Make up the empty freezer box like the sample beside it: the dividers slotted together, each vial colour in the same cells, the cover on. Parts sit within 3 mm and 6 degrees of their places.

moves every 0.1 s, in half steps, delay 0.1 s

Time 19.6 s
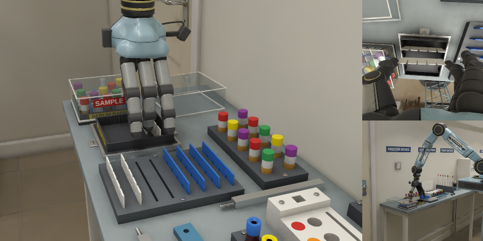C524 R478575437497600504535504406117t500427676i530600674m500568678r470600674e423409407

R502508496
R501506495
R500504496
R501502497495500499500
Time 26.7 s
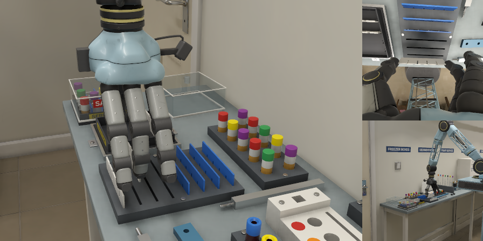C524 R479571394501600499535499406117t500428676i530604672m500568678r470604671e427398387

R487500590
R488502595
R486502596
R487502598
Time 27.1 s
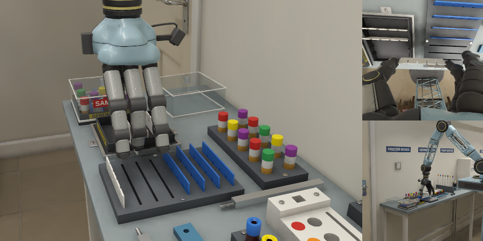C524 R476571412500600499535499406117t500428676i530602673m500568678r470601673e422401396

R487502590
R489502580
R491502561
R495502540
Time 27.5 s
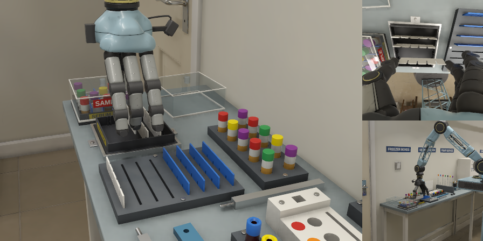C524 R473572431500600498535498406117t500428676i530601673m500568678r470600673e416405407

R498500520
R500498507
hold
hold
hold
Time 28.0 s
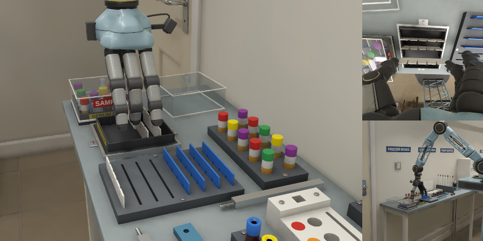C524 R473572435500600499535499406117t500428676i530601673m500568678r470600673e414406410

hold
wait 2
R498504501503500501500
R498510501505498501500
R500512500506500503500
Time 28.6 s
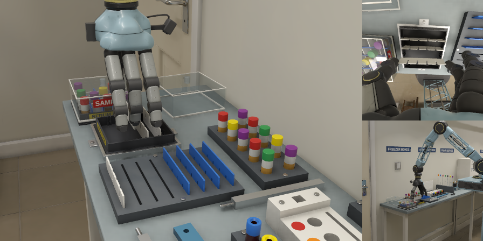C524 R472573435500600501535501406117t500428676i530601673m500568678r470600673e416406409

R502512499508500502500
R500512500
R499512498503500501500
R500510500
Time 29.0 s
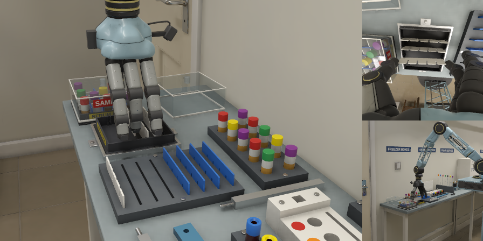C524 R473575435499600504536504407117t500428676i530601673m500568678r470600673e420407407

R502508496
R503506494
R501504495
R501502497496500498500
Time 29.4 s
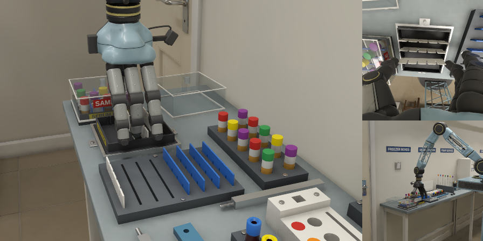C524 R473577434499600505535505407117t500428676i530601673m500568678r470600673e422408406

R500504500492500498500
R498504504492500498500
R498506504494500497500
R498508501
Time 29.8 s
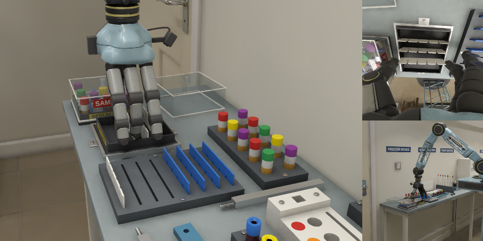C524 R473578435500600499535499406117t500427676i530601673m500568678r470600673e418410412

R499510503
R501510502
R500510500
R499508498
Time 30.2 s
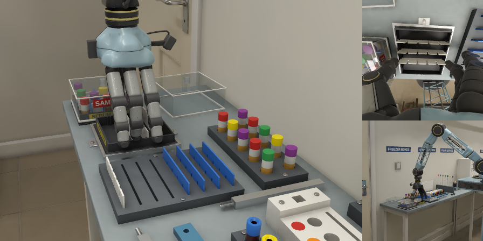C524 R473580435501600499535499406116t500428676i530601673m500567678r470600673e418411413

R500506500
hold
hold
hold
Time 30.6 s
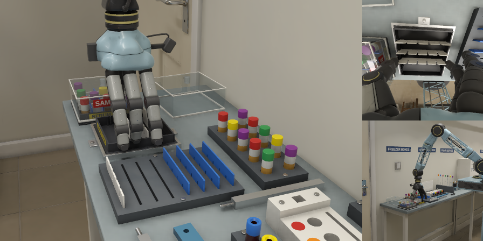C524 R473581435501600499535499406117t500428676i530601673m500568678r470600673e419412413

Rt500503501m500495501
Rt500499500m500501500
hold
Rt500499500m500501500
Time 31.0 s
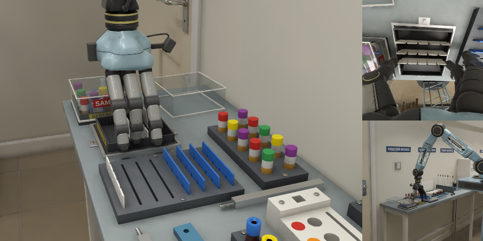C524 R473581435501600499535499406120t500427675i530601673m500570678r470600673e419412413

hold
Rm500501500
Rt500495500i500502499m500505500r500502499
Rt500494500i500512493m500507500r500512493
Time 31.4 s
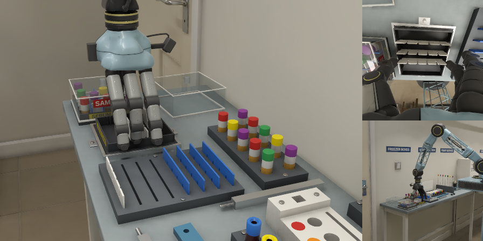C524 R473581435501600499535499406123t500425675i530602673m500571678r470601673e419412413

Rt500496500i500516490m500505500r500515491
R500498500i500516489r500514491
R500492500i500512491r500511492
R499484498t500501500i500508493r500509493
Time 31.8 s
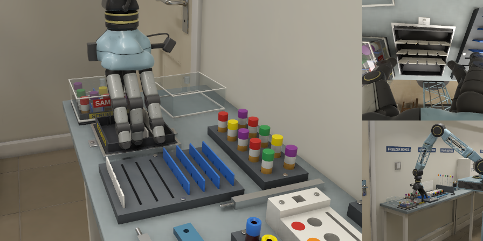C524 R473580435501600499535499406131t500421676i530619662m500576678r470616663e418411413

R500474493t500501500r500507494
R500464484t500501500i500502498r500505496
R501466462i500505496
R502482439i500505496
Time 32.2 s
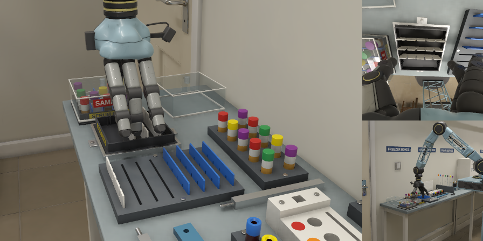C524 R473574431501600499535499406131t500422676i530621660m500576678r470624657e416406409

R502496418
R503500408
R502498402
R502498402498500501500
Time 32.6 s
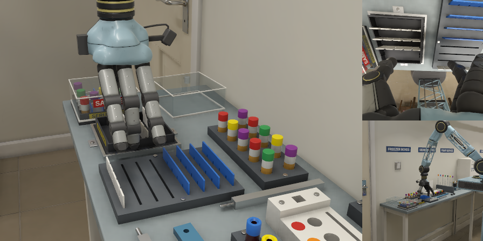C524 R473573411501600499535499406131t500422676i530623658m500576678r470624657e421401398

R503500404
R502500407i500502498
R502506416
R501516433
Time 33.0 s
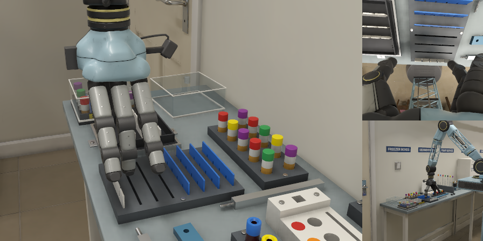C524 R474574391501600499535499406131t500422676i530623658m500576678r470624657e428398386

R499528459
R499538482
R501536495
R502526499
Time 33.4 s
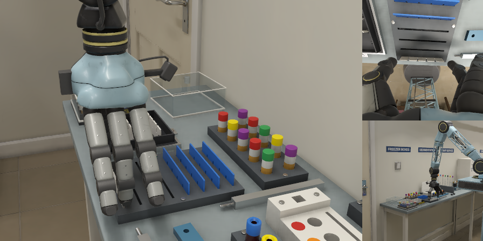C524 R474581386500600498535498406131t500422676i530623659m500576678r470624657e435403383

R500514500
R498506501
hold
hold
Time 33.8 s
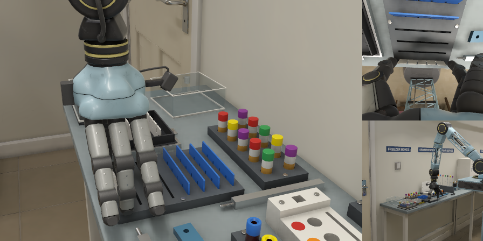C524 R474583386501600498535498406131t500422676i530623659m500576678r470624657e436404384

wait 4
Rt500503500i500502498m500496500
Rt500505500m500495500
R500498500m500495500
Rt500503500m500495500
Rt500502500m500495500
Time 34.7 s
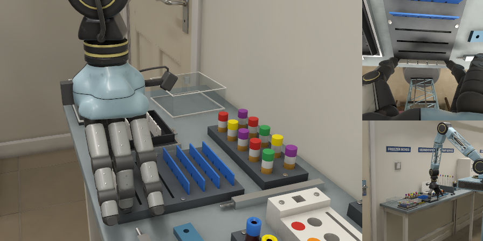C524 R474583386501600498535498406121t500426676i530622659m500571678r470624657e436404384

Rt500502500
Rt500500501i500502498
Rt500503501i500499501m500492501r500495505
R500490500t500504501i500495504r500493506
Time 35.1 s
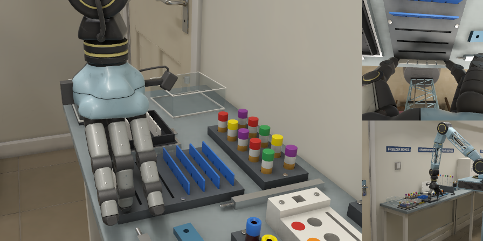C524 R474583386501600498535498406120t500426676i530622660m500569678r470624657e436404384

R500478500t500507501i500493505m500491501r500493506
R500464500i500493505r500491507e479474487
R500454504i500492506r500495503e468468488
R498456520i500492505r500498501e460472507
